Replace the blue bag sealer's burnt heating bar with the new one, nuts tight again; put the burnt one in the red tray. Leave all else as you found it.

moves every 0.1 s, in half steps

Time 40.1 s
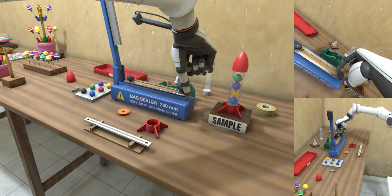C525 R530560397500600500555500584002t502548676i540580678m510563599r486558589l470558579e416496337

Rt512490500i489509500
Rt517491500i484508500
Rt514496500i487504500
Rt508505499i493495499
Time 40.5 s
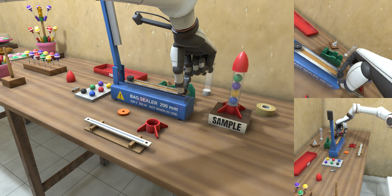C525 R530560397500600500555500584016t520539676i524589678m510563599r486558589l470558579e416496337

Rt504514497i499486497
Rt502519496i501481495
Rt498517496i503482495
hold
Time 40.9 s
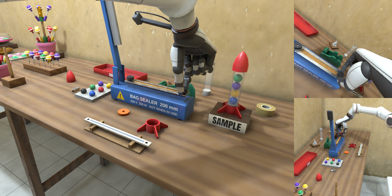C525 R530560397500600500555500584009t519543676i523584678m510563599r486558589l470558579e416496337

Rt497518495i505483494
Rt498519496i505482494
Rt498520496i505482494
Rt499521496i503481494
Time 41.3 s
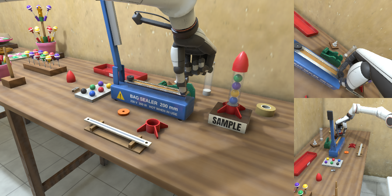C525 R529560397500600500555500584006t512545676i530583678m510563599r486558589l470558579e416496337

Rt501521496i502481494
Rt503521496i501481494
Rt504520497i499481494
Rt496502500i503498500
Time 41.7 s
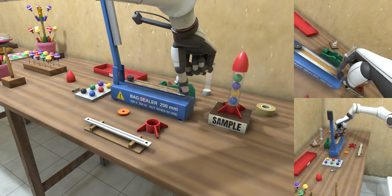C525 R529560397500600500555500584000t506550676i537578678m510563599r486558589l470558579e416496337

Rt495499500i504501500
Rt496498500i504503500
Rt501495500i499505500
Rt509491500i492509500
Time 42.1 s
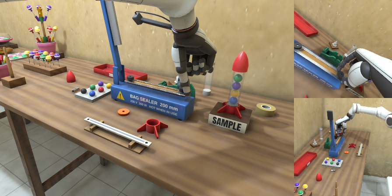C525 R530560397500600500555500584005t503546676i539582678m510563599r486558589l470558579e416496337

Rt515490500i485509500
Rt516493500i485507500
Rt511501499i491499499
Rt506511498i497489498
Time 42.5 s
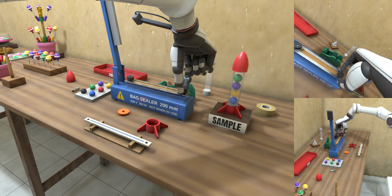C525 R530560397500600500555500584014t521540676i523588678m510563599r486558589l470558579e416496337

Rt503518497i501482496
Rt498517496i502482495
Rt497517496i503483495
Ri504482494
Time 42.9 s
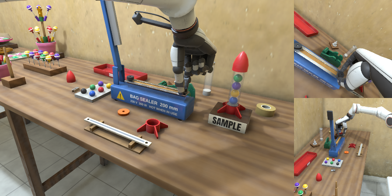C525 R529560397500600500555500584009t518543676i523584678m510563599r486558589l470558579e416496337

Rt498518495i505482494
Rt498519496i505482494
Rt499520496i505482494
Rt500521496i503481494
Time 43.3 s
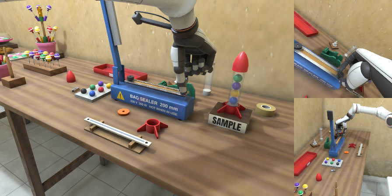C525 R529560397500600500555500584005t511546676i532582678m510563599r486558589l470558579e416496337

Rt501521496i501481494
Rt503520497i499481494
Rt507515499i498485496
Rt504509499i499491497
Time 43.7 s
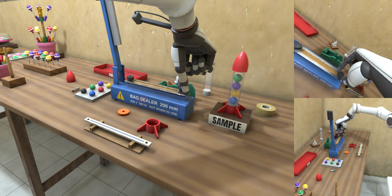C525 R529560397500600500555500584000t506549677i537578678m510563599r486558589l470558579e416496337

Rt497501500i502500499
Rt495498500i504502500
Rt498495500i501505500
Rt506491499i494509500
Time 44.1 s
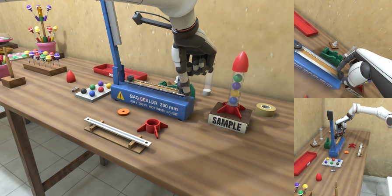C525 R530560397500600500555500584004t503546677i540581678m510563599r486558589l470558579e416496337

Rt514490500i486510500
Rt517492500i484507500
Rt498502500i501499500
Rt503502500i497503500m499499505r500499503l500499502
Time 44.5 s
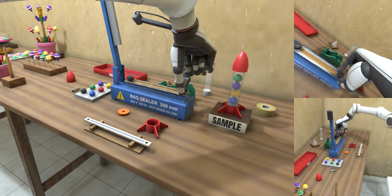C525 R530560397500600500555500584014t513540677i529588678m510563599r486558589l470558579e416496337

Rt505502500i496504500m499499507r499500503l500498504
Rt509505500i491503500r499499504l501498505
Rt505502500i496498500
Rt501501500i499496500r500499502
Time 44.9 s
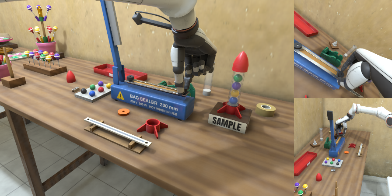C525 R530560397500600500555500584013t521542677i522591678m509562605r486557593l470556584e416496337

Ri500495500
Ri500495500
Ri501495500
Ri500497500
Rt501507498i500495498m500500499r500500499l500500499
